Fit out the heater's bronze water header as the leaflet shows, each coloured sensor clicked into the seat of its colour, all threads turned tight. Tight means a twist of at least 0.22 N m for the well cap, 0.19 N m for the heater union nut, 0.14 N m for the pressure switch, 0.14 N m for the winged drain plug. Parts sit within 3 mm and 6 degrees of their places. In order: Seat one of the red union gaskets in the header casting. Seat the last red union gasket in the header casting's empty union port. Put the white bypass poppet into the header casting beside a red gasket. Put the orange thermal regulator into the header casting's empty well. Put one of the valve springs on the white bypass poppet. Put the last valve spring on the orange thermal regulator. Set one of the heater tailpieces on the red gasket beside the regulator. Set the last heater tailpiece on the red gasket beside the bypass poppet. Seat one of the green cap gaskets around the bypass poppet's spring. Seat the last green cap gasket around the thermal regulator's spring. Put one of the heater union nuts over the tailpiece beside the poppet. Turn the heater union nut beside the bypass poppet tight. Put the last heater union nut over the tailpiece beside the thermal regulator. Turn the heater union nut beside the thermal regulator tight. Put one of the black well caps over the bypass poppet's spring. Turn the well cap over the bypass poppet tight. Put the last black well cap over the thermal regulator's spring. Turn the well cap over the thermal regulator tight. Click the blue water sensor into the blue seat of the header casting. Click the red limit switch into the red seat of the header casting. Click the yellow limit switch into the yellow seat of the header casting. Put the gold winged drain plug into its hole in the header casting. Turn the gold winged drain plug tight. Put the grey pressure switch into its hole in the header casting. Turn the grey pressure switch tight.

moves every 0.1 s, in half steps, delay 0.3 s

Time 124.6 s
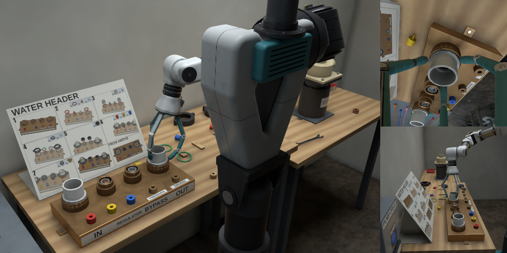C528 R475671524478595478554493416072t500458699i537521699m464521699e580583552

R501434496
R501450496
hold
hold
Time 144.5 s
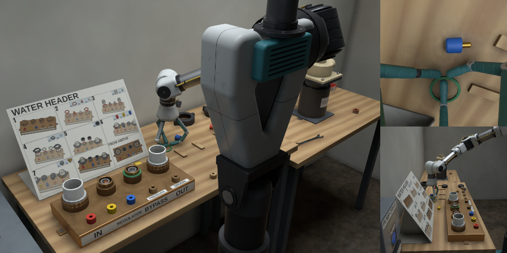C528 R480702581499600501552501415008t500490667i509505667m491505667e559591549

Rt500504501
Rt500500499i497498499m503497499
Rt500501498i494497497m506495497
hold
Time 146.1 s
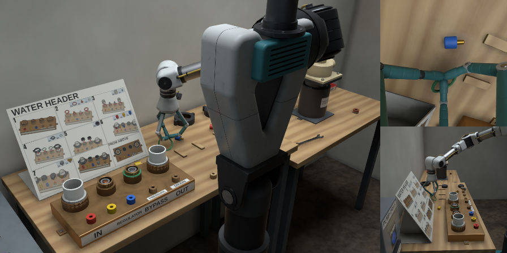C528 R481691581499600501552501415000t500494666i506503666m493504667e564586552

hold
R501496496
hold
hold
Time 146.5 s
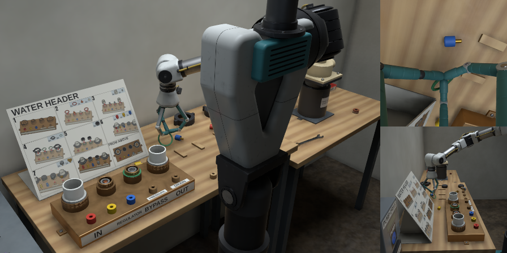C528 R481688581499600500552500415000t500494666i506503666m493504667e564585552

R493492481496502499500
R483484461490506501500
R468474434482510501500e484496501
R459466410475516501500e478492502
R451460389468518499500
R445456374464522498500
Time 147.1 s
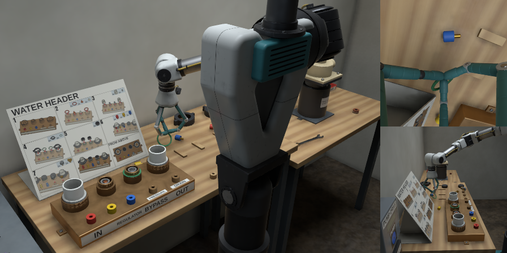C528 R479686576499600496550497414000t500494666i506503666m493504667e563585552

R440454365463522496500
R440452363462524497500
R439452362461522495500e460506491
R439452362461522495500
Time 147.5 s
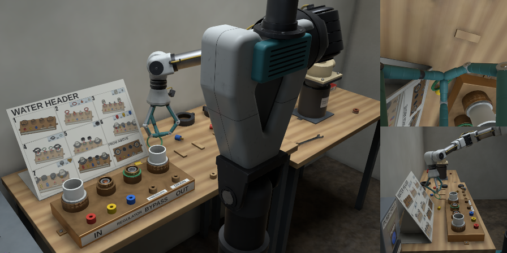C528 R471680559498598480541483411000t500494666i506503666m493504667e560584552

R439454362460522493500
R439456362460522491500
R439460362459522489500e448522480
R437464362461520488500e443522477
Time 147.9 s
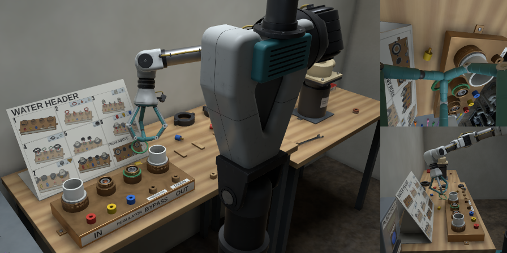C528 R460672533497591458528461412000t500494666i505503666m493504667e551586550

R440474363463518488500e447526474
R443484369466516489500e450530471
R454508391470514490500
R463526415477510494500
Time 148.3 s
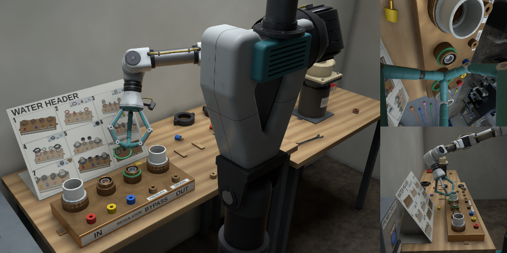C528 R450665509496580440515441421000t500495666i505503666m493504667e542589547

R478542446486506496500
R488544472
R497534488
hold
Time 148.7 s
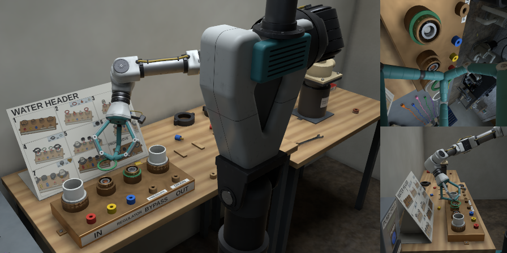C528 R443668493496571429507430429000t500495666i505503666m493504667e536595542

hold
hold
hold
R499506498502500501500
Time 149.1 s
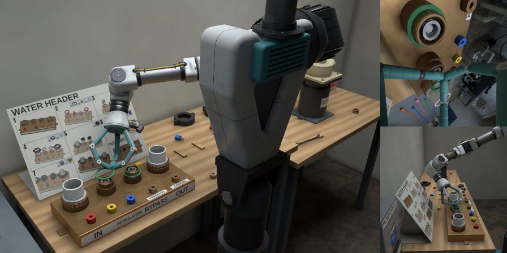C528 R443672492496570429507429430000t500495666i505503666m493504667e535598540

R498514499503502503500
R498522499504502505500
R498524499504500505500
R498522499503500503500
R499518498
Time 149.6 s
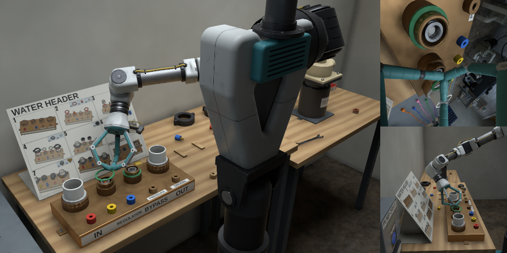C528 R442674493494571430507430429000t500495666i505503666m493504667e535599540

R499512498
hold
Rt500503499m504496497
hold
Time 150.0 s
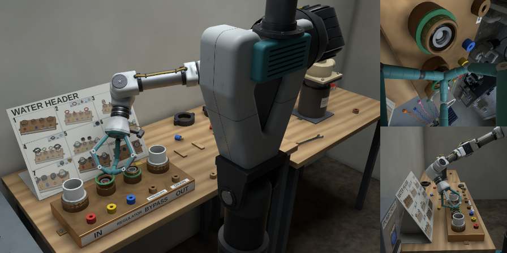C528 R442678493493571430508431428000t500494666i505503666m493504667e535600539

hold
Rt500501499i499499499m502498498
R499496498t500500499i500499500m501500500
R499494498t500499500i501500500m499500500
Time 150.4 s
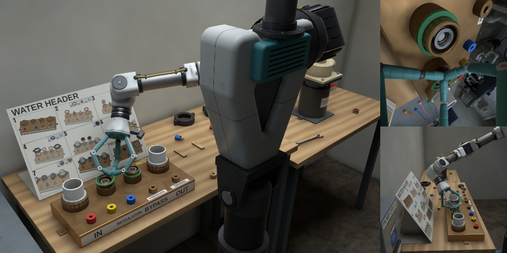C528 R442678493493571430508431428000t500495666i505503666m493504668e535600539

R499492498t500498500i501501500m498501500
R501486496504502499500t500497501i502502500m497501500
R500478494511506495500t500496501i503502500m497502500
R497476490528514488500t500490501i508505501m493504500e498460521
